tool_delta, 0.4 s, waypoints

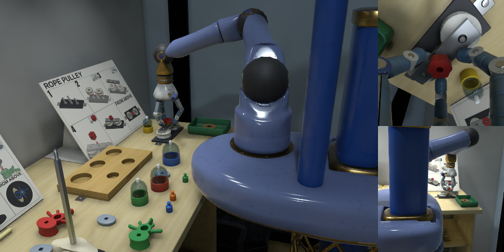R -98 433 1177, -1 100 1, -99 -1 12, 46, tips 0 -31 147, 26 15 147, -27 16 147. Base. Camera 494, -1 36 93, 100 3 0

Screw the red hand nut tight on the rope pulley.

R499500500500500395501i500500500m500501500 B500500500
